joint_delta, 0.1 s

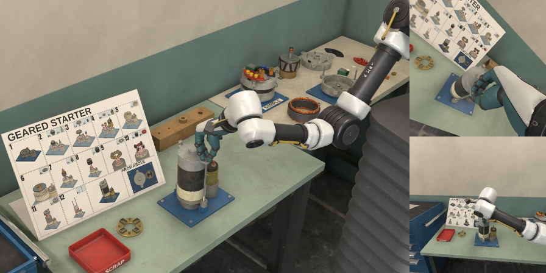R joints 31 -4 80 -40 -99 68, 526 -304 206, -1 1 -100, 23 -97 -1, 2, tips 15 39 124, 24 56 126, 6 55 124, -10 40 63, -21 39 56. Torso joints 449. Base. Camera 1203 754 1107, -44 -70 -56, -86 50 5

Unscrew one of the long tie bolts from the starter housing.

R432535629626592248498t501512495i498492497m500496498r500500498l500500498 B500500500
